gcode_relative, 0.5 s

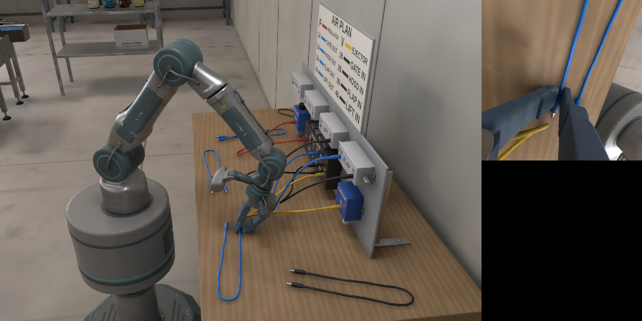R 410 -162 811, -39 1 -92, -92 2 39, 8. Base. Camera 415 -1222 1663, 0 87 -50, 100 -1 -1

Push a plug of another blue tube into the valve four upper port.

G91 G1 X0.8 Y-0.2 Z24.2 A0.2 B0.2 C0.0 S5.5
